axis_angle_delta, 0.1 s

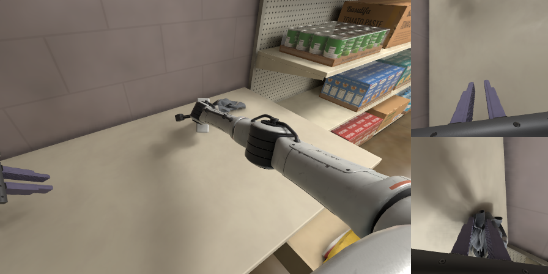R 795 -449 847, 67 -45 -59, 49 -34 81, 26. L 654 135 920, 41 -40 -82, -90 -2 -44, 22. Base. Head -32 38. Camera 143 -46 1339, 67 -42 -62, -53 -85 0

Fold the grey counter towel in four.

right position: 0.0 0.0 0.0; rotation: -0.53 -0.85 0.00 0.5; gripper: 2.2
left position: 0.0 0.0 0.0; rotation: 0.42 0.67 0.61 0.1
base: 0.0 0.0 0.0
head: -0.1 0.0
